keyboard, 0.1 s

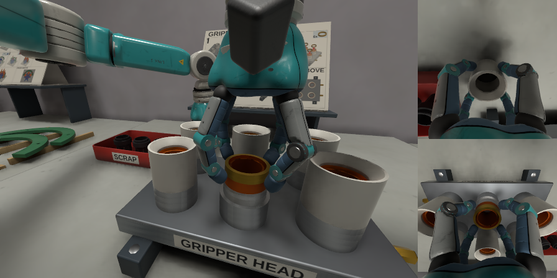R 42 89 160, -1 100 0, -49 -1 87, 56, tips 0 -35 123, 34 0 123, 0 35 123, -35 0 123. L -5 186 466, 6 100 7, 87 -8 48, 54, tips 0 33 123, 33 0 123, 0 -34 123, -34 0 123. Base. Head 34 21. Camera 217, 0 35 94, 100 0 0

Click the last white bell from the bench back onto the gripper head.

R> z10 L> x16 thumb 0 -2 -1 index -3 0 -2 middle 0 3 -2 ring 3 0 -2
